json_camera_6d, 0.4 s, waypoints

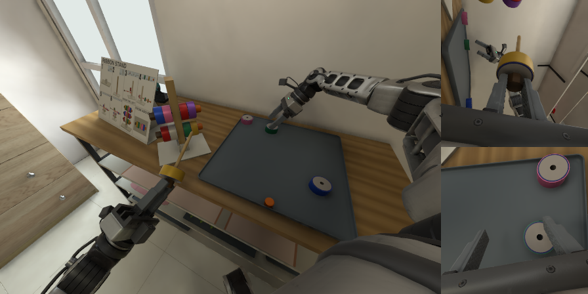R 221 -112 632, -56 57 60, 23 -60 77, 83. L -131 94 352, 61 -73 32, -11 -48 -87, 22. Base. Head -23 42. Camera 415, 0 -74 -67
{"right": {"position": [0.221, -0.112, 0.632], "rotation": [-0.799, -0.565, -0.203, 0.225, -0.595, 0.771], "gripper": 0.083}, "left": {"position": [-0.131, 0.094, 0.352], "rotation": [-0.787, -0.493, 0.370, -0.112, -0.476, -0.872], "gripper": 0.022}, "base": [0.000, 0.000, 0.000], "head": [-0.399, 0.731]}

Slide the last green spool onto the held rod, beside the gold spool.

{"right": {"position": [0.247, -0.118, 0.663], "rotation": [-0.830, -0.536, -0.155, 0.278, -0.638, 0.718], "gripper": 0.083}, "left": {"position": [-0.131, 0.094, 0.352], "rotation": [-0.787, -0.493, 0.370, -0.113, -0.474, -0.873], "gripper": 0.000}, "base": [0.000, 0.000, 0.000], "head": [-0.400, 0.731]}
